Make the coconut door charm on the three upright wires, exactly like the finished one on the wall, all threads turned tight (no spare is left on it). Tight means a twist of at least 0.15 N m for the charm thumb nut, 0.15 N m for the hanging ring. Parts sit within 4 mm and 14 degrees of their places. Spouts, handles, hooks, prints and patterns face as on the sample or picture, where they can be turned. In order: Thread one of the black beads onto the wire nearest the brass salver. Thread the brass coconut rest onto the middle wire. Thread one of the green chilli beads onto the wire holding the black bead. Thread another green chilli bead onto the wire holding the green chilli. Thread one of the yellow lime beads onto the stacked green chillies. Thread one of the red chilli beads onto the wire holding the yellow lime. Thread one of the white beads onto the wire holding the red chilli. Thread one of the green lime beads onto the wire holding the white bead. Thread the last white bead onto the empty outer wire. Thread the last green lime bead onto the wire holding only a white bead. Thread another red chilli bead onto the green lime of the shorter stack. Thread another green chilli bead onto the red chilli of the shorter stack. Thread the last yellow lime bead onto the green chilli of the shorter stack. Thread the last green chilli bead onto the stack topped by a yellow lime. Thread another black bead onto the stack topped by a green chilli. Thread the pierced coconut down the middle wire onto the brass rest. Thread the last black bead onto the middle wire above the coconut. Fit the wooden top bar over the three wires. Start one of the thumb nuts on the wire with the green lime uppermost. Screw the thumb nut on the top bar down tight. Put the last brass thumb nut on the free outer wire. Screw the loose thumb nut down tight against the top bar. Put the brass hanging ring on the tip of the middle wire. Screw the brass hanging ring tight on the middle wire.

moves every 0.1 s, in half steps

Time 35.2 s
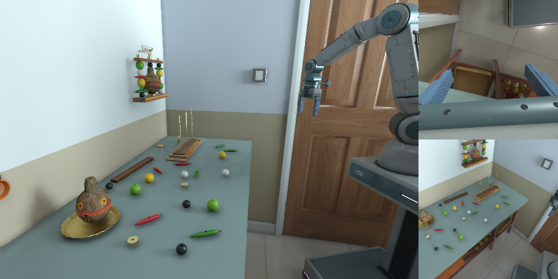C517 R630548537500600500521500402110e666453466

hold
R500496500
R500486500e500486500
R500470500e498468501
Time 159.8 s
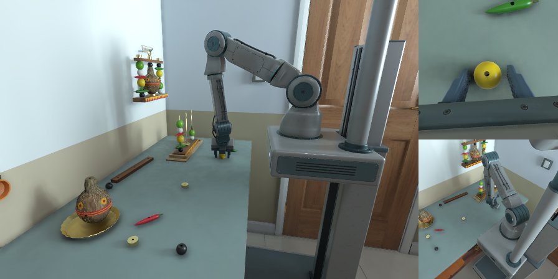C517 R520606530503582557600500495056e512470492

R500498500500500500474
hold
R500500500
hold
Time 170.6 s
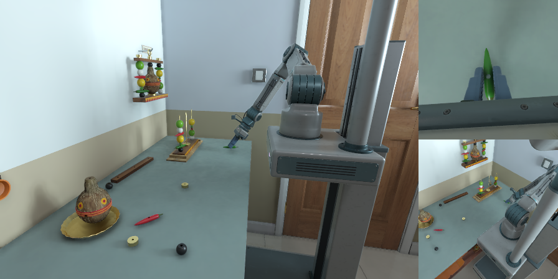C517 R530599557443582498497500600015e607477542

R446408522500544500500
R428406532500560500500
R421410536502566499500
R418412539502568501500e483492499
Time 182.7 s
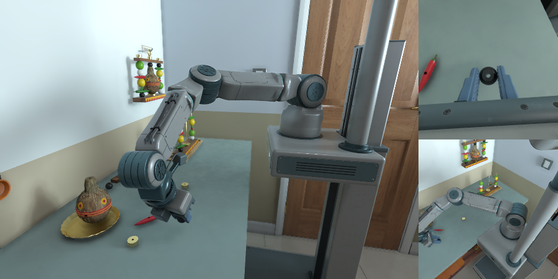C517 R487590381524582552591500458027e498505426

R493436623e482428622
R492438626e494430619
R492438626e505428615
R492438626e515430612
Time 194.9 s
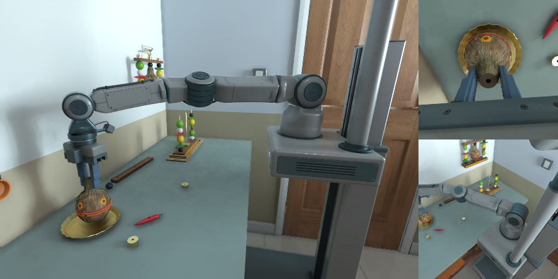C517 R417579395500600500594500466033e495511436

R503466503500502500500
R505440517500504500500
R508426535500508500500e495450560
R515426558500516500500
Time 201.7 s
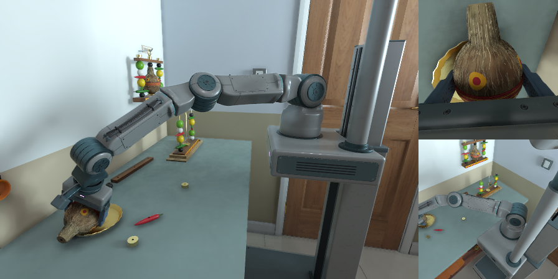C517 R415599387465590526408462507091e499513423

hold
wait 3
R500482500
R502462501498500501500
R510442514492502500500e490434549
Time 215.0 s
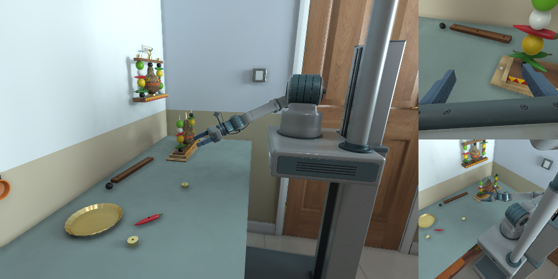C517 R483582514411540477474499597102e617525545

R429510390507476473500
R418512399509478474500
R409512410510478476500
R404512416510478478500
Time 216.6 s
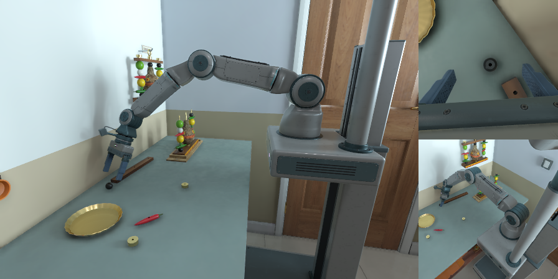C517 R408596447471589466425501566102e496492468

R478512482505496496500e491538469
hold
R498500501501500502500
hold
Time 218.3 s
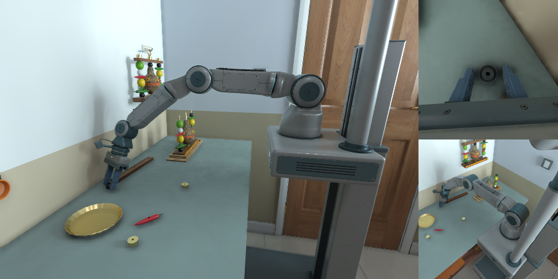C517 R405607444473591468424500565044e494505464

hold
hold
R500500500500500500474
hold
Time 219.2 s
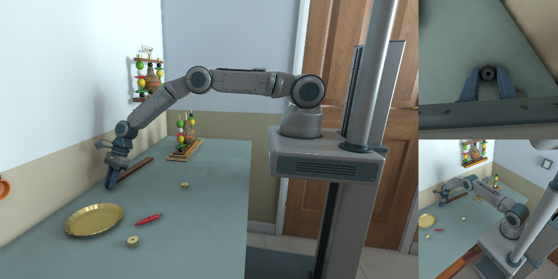C517 R405607444473591468424500565025e494505464

R528462531
R545436553
R562424567
R574414574
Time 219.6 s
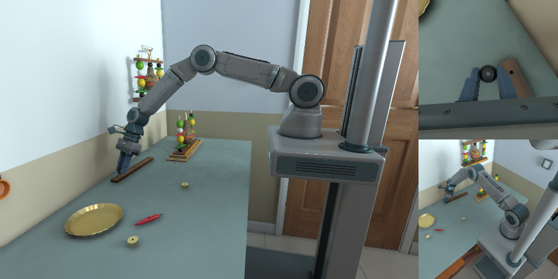C517 R415593456472591468424500565025e498487472

R581414576
R585416575
R585418575
R582418578
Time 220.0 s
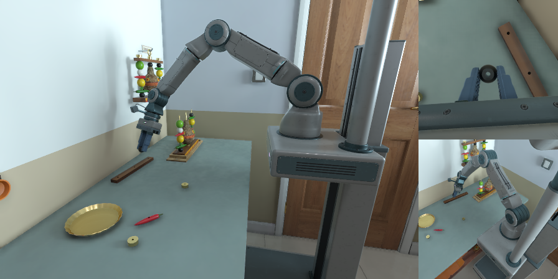C517 R431578470472591468424500565025e512464484

R579418583
R577422590e578434544
R573426597
R566432603
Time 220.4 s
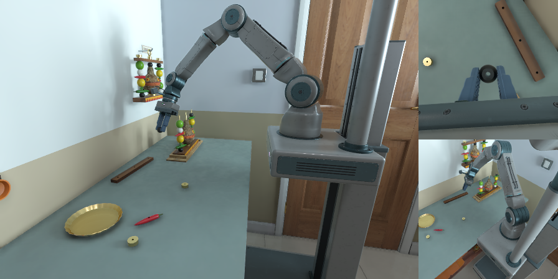C517 R449559492473591468424500564025e528449492

R558438610
R550446619
R545452624
R540460628
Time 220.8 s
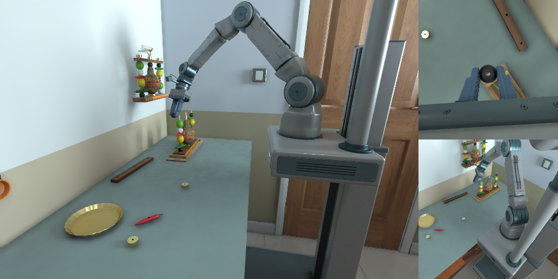C517 R459549514473591468423500564025e539445499

R535466630
R531474633
R527484634e512540561
R521500632
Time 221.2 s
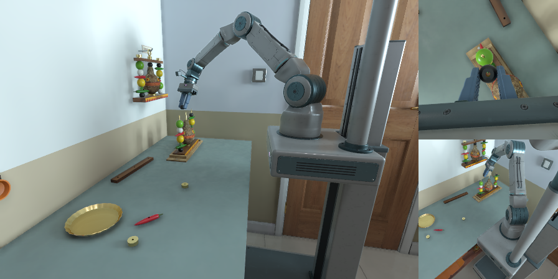C517 R466543542473591467423500564025e542450510

R512516624
R504526591
R501528552
R500518521
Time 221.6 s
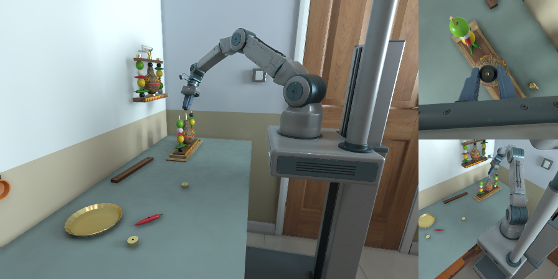C517 R468547562473591467423501564025e540464521

hold
R500500500
hold
R500500500
R500504500
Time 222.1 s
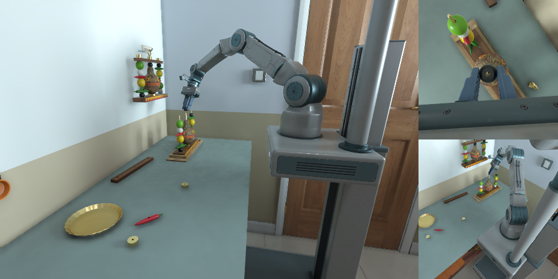C517 R468548563473591468424500564025e540464522

R500508500
R499510498
R499512498
R500512500
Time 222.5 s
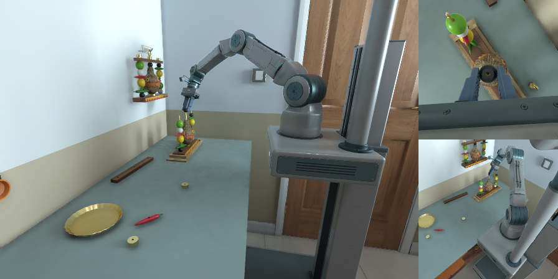C517 R468550563473591468424500564025e540465522

R500508500
hold
hold
R500520500
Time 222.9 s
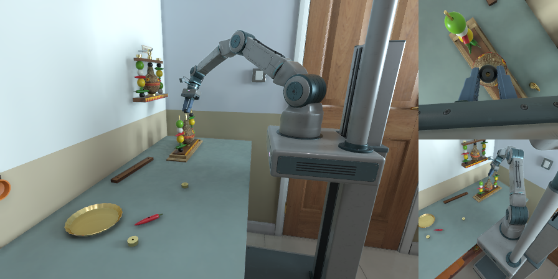C517 R468551563473591468424500564025e540466522

R500540500
R500550500
R500542500
R500524500
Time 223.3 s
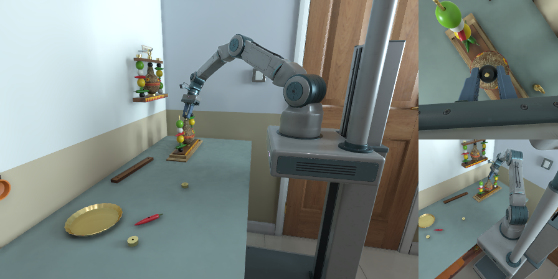C517 R468560563473591467424500564025e539470524

R500508500
hold
hold
R500498500500500500517
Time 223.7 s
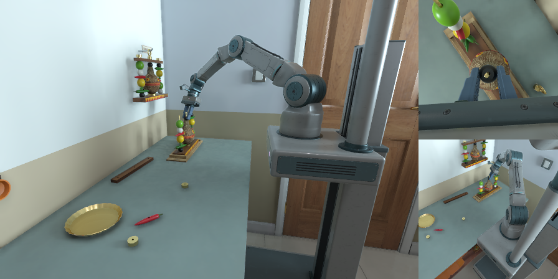C517 R468561563473591468424500564025e538470524

hold
hold
R500500500
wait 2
R500476500500500500506
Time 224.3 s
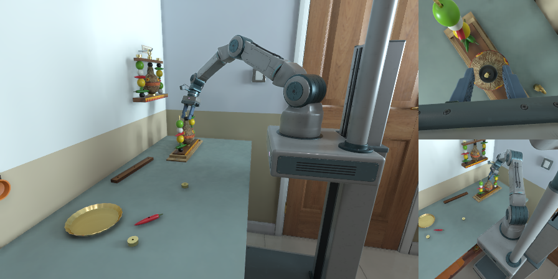C517 R468561563473591467424500564042e538470524

R499450498
R494426487
R487422470502496499500
R470448434503492497500
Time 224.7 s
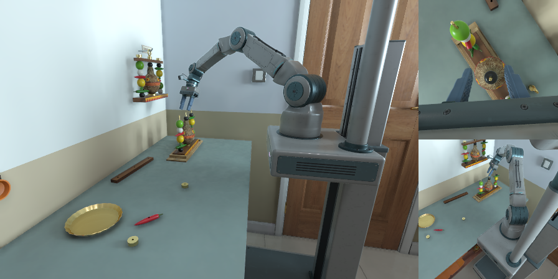C517 R466546559474591468422500563048e539463520

R453482399505488496500
R444500381505486494500
R444504381507484494500e469478447
R447514384507484496500
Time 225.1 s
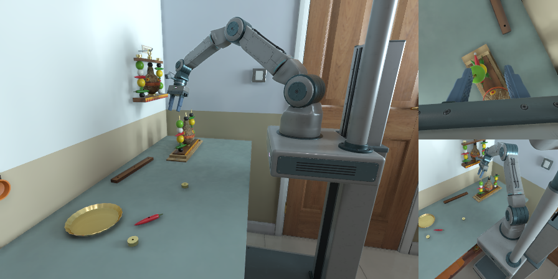C517 R454546534481593470416500554048e533456508

R447528386507484496500
R448546390507484496500
R452562395507484496500
R457576406507484496500
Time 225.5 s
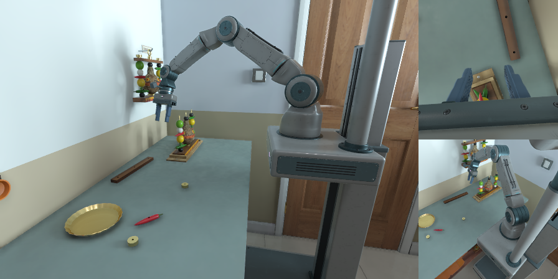C517 R444555513486595472411500545048e524458498

R460588414508486498500
R464598421508486498500
R466602427508486498500
R459602433508486498500
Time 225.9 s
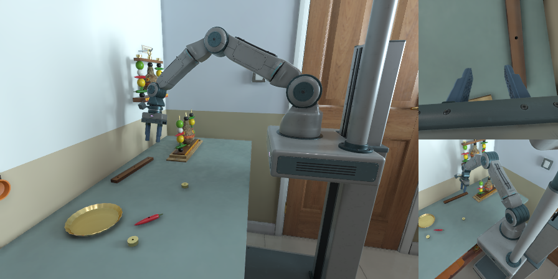C517 R435578494492597477406500534048e512469490

R449600442506488498500
R431586464504492499500
R415568488502494499500
R423546502
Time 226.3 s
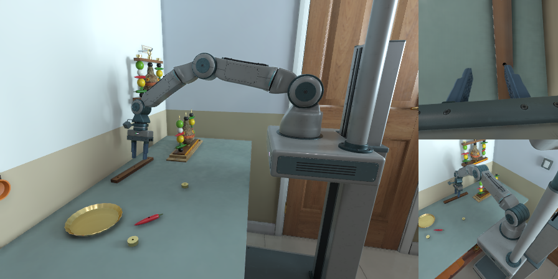C517 R420595488495598479404501528048e500492483

R443530506502500501500
R471510507
R490502503501500502500
hold
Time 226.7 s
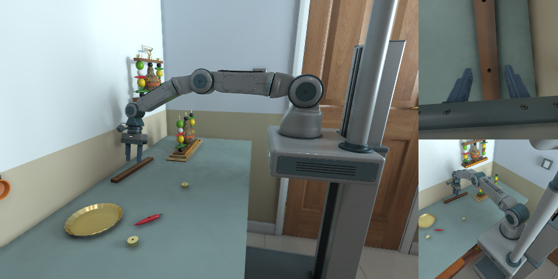C517 R415598489495598480404500528048e497507482

hold
R499520502
R499540502500502500500
R501548502
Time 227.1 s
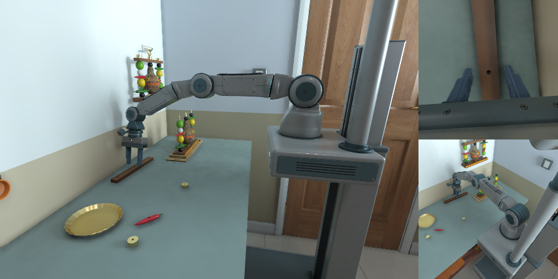C517 R414603489494598480404500529048e497511482

R500540500
R500526500
hold
R501500502
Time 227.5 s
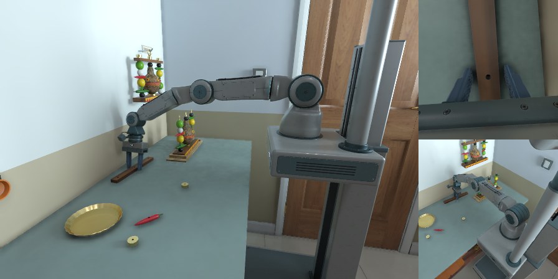C517 R414608489494598480404500529048e497517481

hold
hold
R500500500500500500460
R500500500500500500460
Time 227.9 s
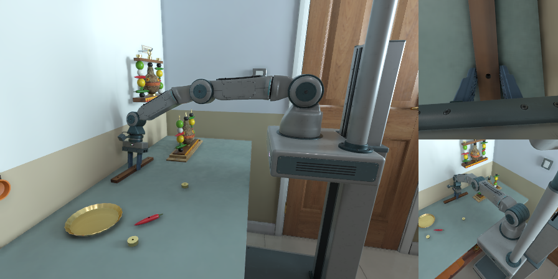C517 R415608489494598480404500529034e497516482

R500500500500500500466
hold
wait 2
R500474500
R502446499
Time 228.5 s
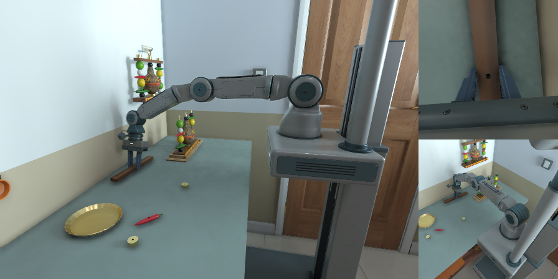C517 R414604489494598480404500529032e497514482

R510416499
R522400496500498500500
R528390496
R534390494499498498500e531388507
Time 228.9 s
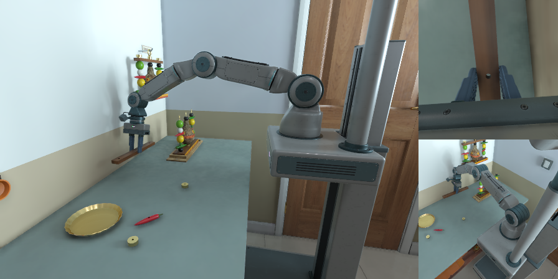C517 R419583488494598480404500528032e500491482

R536392494499496498500
R536392494
R538392495
R542394500500498500500
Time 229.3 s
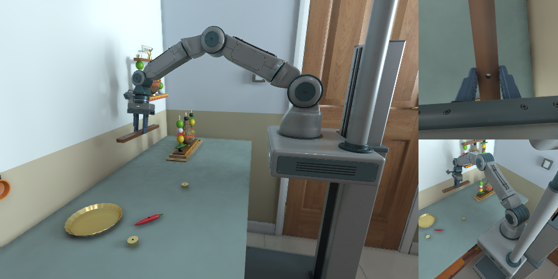C517 R427560487494598480404500527032e508470482

R550400512500496500500
R558408520499496498500
R568420532498496499500
R578434544
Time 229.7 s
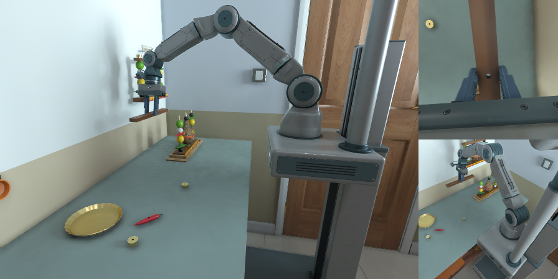C517 R440542492495598479403500524032e520452483

R584454556500496500500
R584472565
R584488573499496498500
R582498578
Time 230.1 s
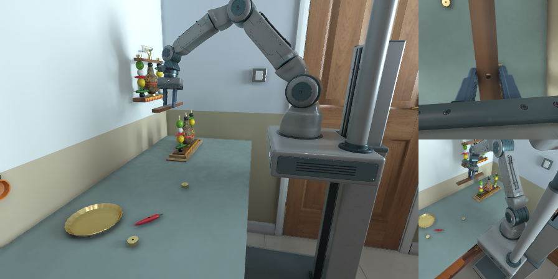C517 R456536505495598479402500522032e533442487

R577504583499498498500
R572504587500498500500
R565508591500498500500e532500543
R558510595500498500500
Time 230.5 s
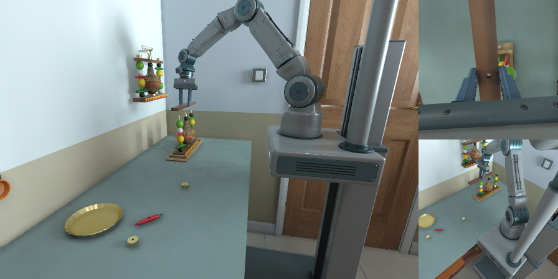C517 R473538526496598479402500520032e541440494

R549514600502496499500
R539516597
R528514581
R518510559500500500500
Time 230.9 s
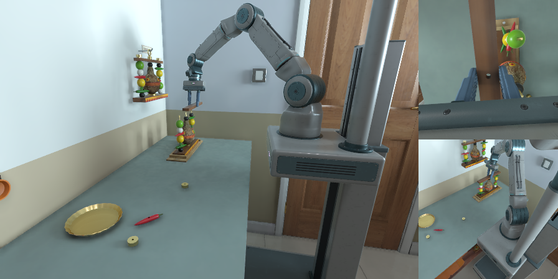C517 R481541545496598479402500518032e543444504

R509504531
hold
hold
hold
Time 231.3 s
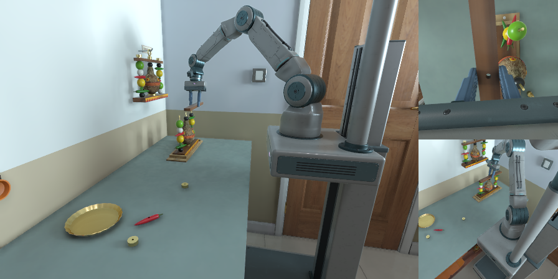C517 R482541547496598479402500518032e543446506

hold
hold
R484504515
R467512535
R448522557
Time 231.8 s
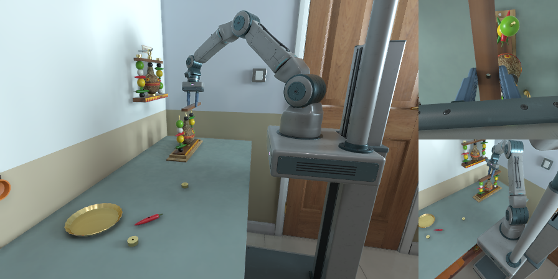C517 R477543552496598479402500518032e540450508

R439524568500498500500
R450528557
R469528534
R488516514
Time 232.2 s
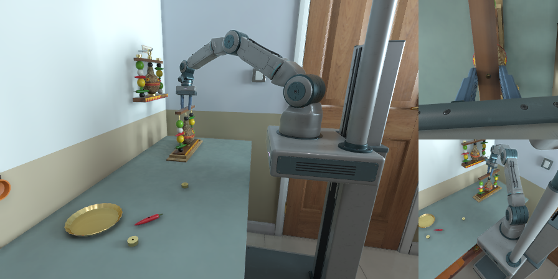C517 R468549562497598479402500517032e532466516

R497504503
R500500500
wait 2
R500502500
R500506500
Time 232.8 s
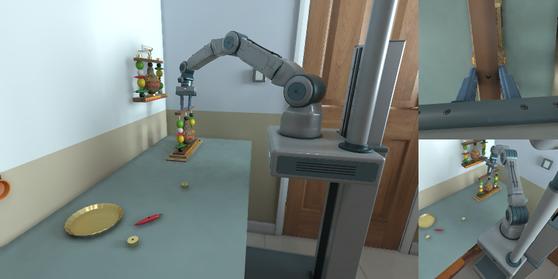C517 R468549562496598479402500517032e532467516

R501510502
R500510500
R500510500
R500508500
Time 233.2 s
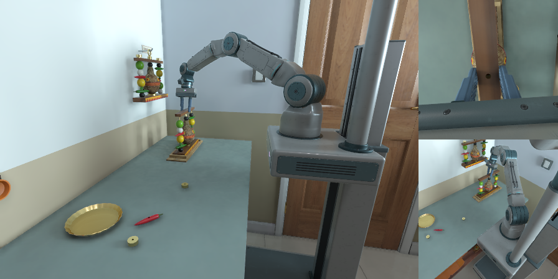C517 R468551563496598479402500517032e531468517

hold
hold
hold
R499516498
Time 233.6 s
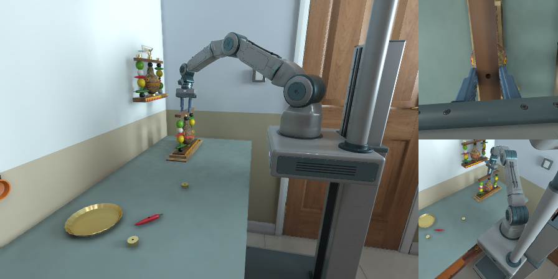C517 R468552563496598479402500517032e531468517

R499530498
R500524500
hold
hold
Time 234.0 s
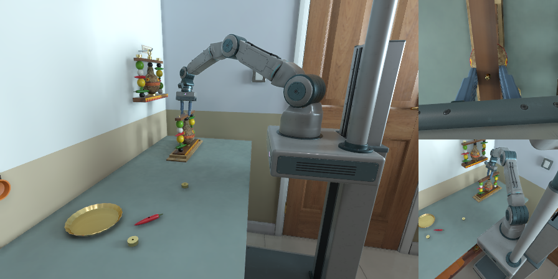C517 R468556563496598479402500517032e531470518

hold
hold
R500500500500500500514
hold
hold
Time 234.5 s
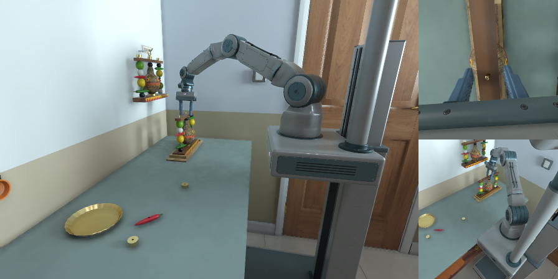C517 R468556563496598479402500517046e531470518

hold
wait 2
R500476500
R500452492500498500500
R498448459502482499500
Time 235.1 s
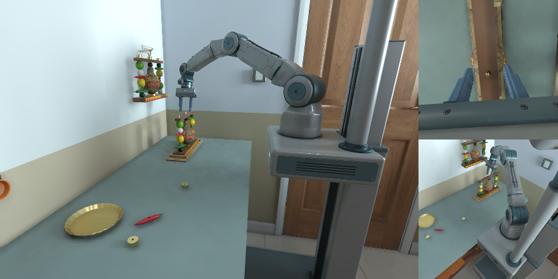C517 R468550561497598479401500516046e531468516

R495462422502464499500
R492480390502450499500e508438450
R493494373504444499500e507442446
R493498366504440501500
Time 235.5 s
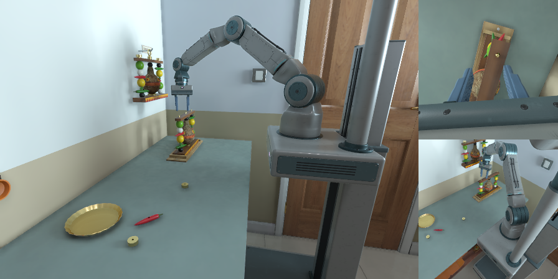C517 R466546537504598482402500478046e532455506

R491498365502438501500
R491500365502438501500
R491500365502440501500
R491500365502440501500
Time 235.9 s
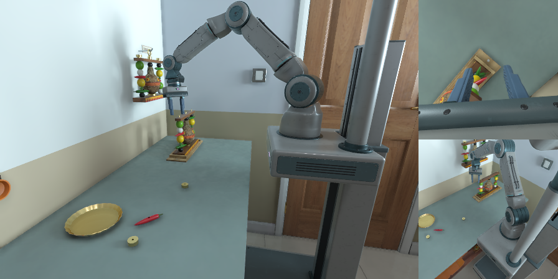C517 R464546508510599488422500437046e532446493

R492500367502440501500
R492504367503438503500
R492506367501438504500
R490512367501438504500e485496458
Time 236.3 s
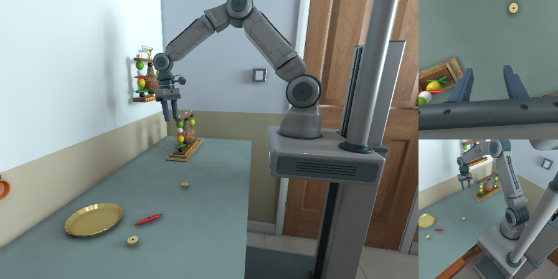C517 R462547479512599495459500409046e531442482

R490518369501438504500e478504461
R490526369501438504500e473510458
R492530369501438502500
R491536371499436504500
